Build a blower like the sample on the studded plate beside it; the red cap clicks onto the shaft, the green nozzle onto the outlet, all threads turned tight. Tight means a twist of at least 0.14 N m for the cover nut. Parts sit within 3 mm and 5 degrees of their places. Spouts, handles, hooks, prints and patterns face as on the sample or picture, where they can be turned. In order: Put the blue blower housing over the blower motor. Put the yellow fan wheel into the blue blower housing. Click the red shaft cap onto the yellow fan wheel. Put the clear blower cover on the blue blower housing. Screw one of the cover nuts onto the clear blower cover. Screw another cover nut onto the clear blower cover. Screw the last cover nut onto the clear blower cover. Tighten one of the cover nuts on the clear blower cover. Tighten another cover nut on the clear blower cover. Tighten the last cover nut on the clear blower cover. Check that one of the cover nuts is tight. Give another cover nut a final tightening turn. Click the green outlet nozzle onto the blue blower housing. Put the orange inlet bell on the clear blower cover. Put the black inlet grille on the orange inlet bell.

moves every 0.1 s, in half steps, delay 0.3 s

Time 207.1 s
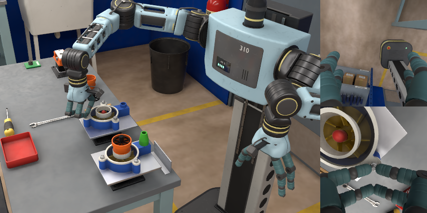C532 R436684521500600500463500407004t519490609i519510609m481506607r481494608e468613589 L570658426500600500436500577112t519566631i519434631m481434631r481566631e645614433

R507502510500562500500i500490493m500493495r500507495
R506502508500552500500
R505504506500538500500t500508494i500488491r500508494
R504504505500528500500m500492494
R503502505501524502500
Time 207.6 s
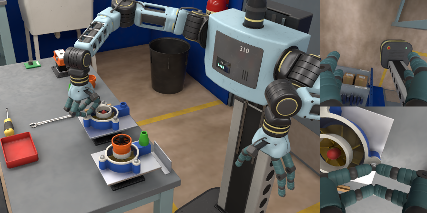C532 R437684523501600500425500433005t519490609i519511609m481506607r481494607e469611591 L570658426500600500436500577112t519566631i519434631m481434631r481566631e645615433

R503502505501522502500t500509493i500487490m500491493r500509493
R503502505502522499500
R504502505502534499500t500510493i500486489m500490492r500510492
R507502506500548500500
R509502505500558500500t500510492i500485488m500489491r500511490e502492504
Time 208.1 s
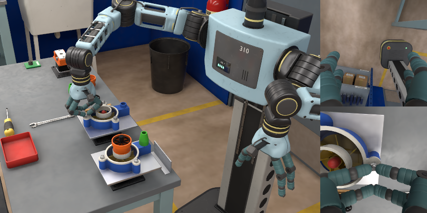C532 R438684523500600499413500450004t519490609i519510609m481505607r481495607e469611592 L570658426500600500436500577112t519566631i519434631m481434631r481566631e645615433

R511502504500562500500
R510502502500558500500t500511492i500484488m500488490r500512490
R510502502500550500500
R505502502500532500500t500511491i500483486m500487489r500513489
hold
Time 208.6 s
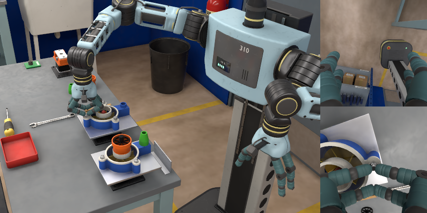C532 R440684524500600499401500485003t519491609i519510609m481505607r481495607e469611593 L570658426500600500436500577112t519566631i519434631m481434631r481566631e645615433

R501502502502506499500t500512490i500483485m500487488r500514488
R501500502500498500500
Ri500482484m500486487r500515487
Rt500513489i500481483m500485486r500515486
R501500502500498500500
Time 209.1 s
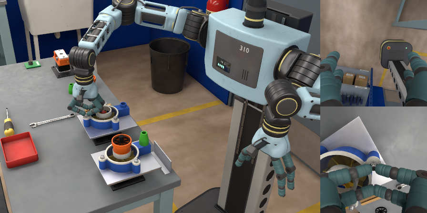C532 R441684524500600499400500503003t519491609i519510609m481505607r481495607e469610593 L570658426500600500436500577112t519566631i519434631m481434631r481566631e645614433

Rt500514488i500480482m500485485r500516485
Rt500508494i500488491m500491492r500509492
Rt500501499i500499499m500499499r500501499
Rt500498500i500502500m500502500r500498500
Rt500496500i500504500m500504500r500496500
Rt500495500i500505500m500504499r500496499
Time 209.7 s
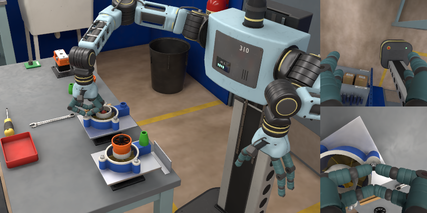C532 R441684524500600499400500501003t519491609i519510609m481505607r481495607e469610593 L570658426500600500436500577112t519566631i519434631m481434631r481566631e645614433

Rm500503500
Rt500499500i500501500m500505501r500495501
Rm500504502
Rm500504502r500496502
hold
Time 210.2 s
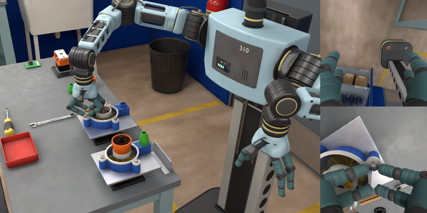C532 R441684524500600499400500501013t519486609i519514609m481510607r481490607e469610593 L569658426500600500436500577112t519566631i519434631m481434631r481566631e645615433

R503494501
R509482500
R522476499500492500500
R534478497500474500500
R543486498500448500500
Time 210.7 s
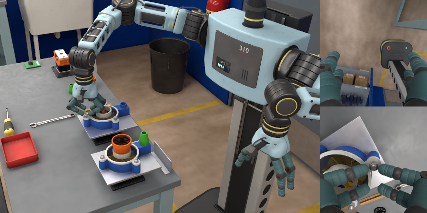C532 R441683524500600499400500501012t519486609i519514609m481514609r481486609e469610593 L570658426500600500436500577112t519566631i519434631m481434631r481566631e645615433

R545492497500418500500
R542496496500394500500e501498502
R540498497500382500500e500498500
R536498496500376500500e500500500
R534498497500374500500e500500500
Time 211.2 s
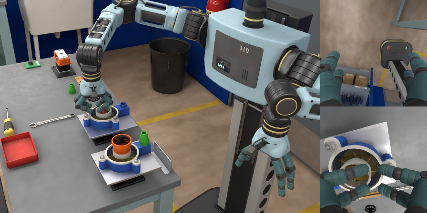C532 R448680523500600499405500468012t519486609i519514609m481514609r481486609e470609595 L570658426500600500436500577112t519566631i519434631m481434631r481566631e645615433

R532498498502372499500e499502498
R532496498502372499500e499502498
R532498498500372500500e499502498
R534498497499372498500e499504498
R534498497499372498500e499504498
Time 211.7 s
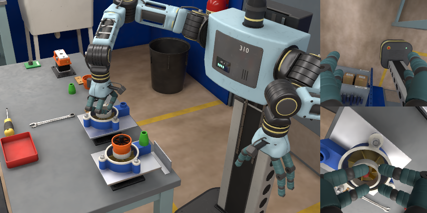C532 R455680522500600500468500405012t519486609i519514609m481514609r481486609e470609596 L570658426500600500436500577112t519566631i519434631m481434631r481566631e645614433

R536498496500372500500e499500494
R536500496500376500500
R536500496500386500500
R532504498500402500500
R524512500500426500500
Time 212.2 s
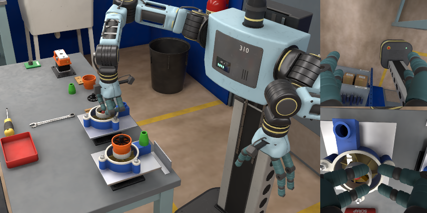C532 R462680521500600500557500418012t519486609i519514609m481514609r481486609e470610596 L570658426500600500436500577112t519566631i519434631m481434631r481566631e645614433

R516516501500450500500
R507518501
R504514503
hold
R501502502
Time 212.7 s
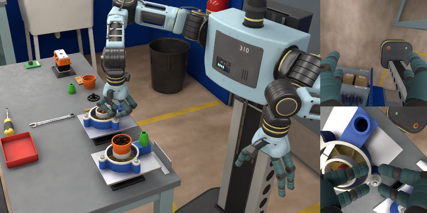C532 R468682520500600500593500464012t519486609i519514609m481514609r481486609e470611596 L570658426500600500436500577112t519566631i519434631m481434631r481566631e645614433

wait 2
Rt500504500i500496500m500495500r500505500
hold
R503500501500504500500t500504500i500496500m500495500r500505500
R503500501500512500500t500504500i500495500m500501500r500499500
R506502499500538500500t500504501r500499500e500492496
